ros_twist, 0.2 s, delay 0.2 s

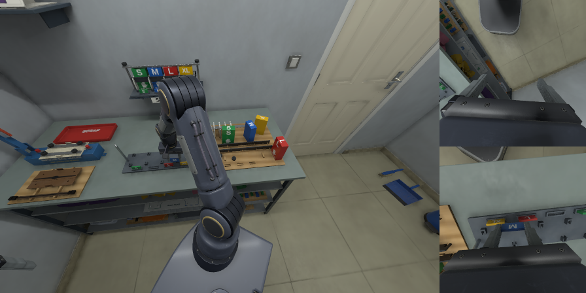R 440 -384 90, 8 2 -100, 84 54 8, 49. L 409 175 302, 0 0 -100, 0 100 0, 110. Base. Head -63 49. Camera 7 -71 737, 29 -59 -75, -89 -45 0

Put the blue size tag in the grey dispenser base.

right_twist: {linear: {x: 0.187, y: 0.110, z: -0.034}, angular: {x: 0.00, y: 0.00, z: 0.00}}
right_gripper: {position: 0.039}
left_twist: {linear: {x: 0.000, y: 0.000, z: 0.000}, angular: {x: 0.00, y: 0.00, z: 0.00}}
left_gripper: {position: 0.110}
cmd_vel: {linear: {x: 0.000, y: 0.000}, angular: {z: 0.00}}
head: {pan: 0.00, tilt: 0.00}
